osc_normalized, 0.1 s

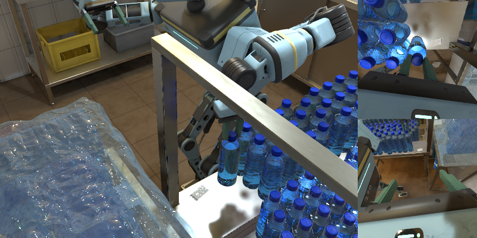R 437 -71 366, -5 81 -58, 99 13 9, 110. L 326 476 211, 1 0 -100, 97 -26 1, 29. Camera 887 1053 949, -41 -64 -65, -83 55 -1

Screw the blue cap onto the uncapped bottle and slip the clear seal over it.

[0.000, 0.000, 0.000, 0.000, 0.000, 0.000, -1.00, 0.001, 0.000, -0.019, 0.000, 0.000, 0.000, 1.00]
